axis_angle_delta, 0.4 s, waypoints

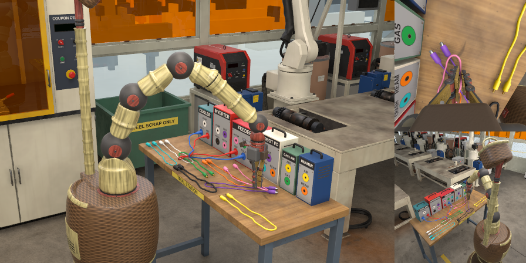R 578 -259 47, 1 -1 -100, -95 -30 -1, 4. Base. Camera -619 -1742 958, 49 81 -34, 86 -51 1

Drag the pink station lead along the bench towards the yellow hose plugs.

position: -2.7 -6.9 -0.1; rotation: -0.96 0.27 0.00 0.3; gripper: 0.0
base: 0.0 0.0 0.0
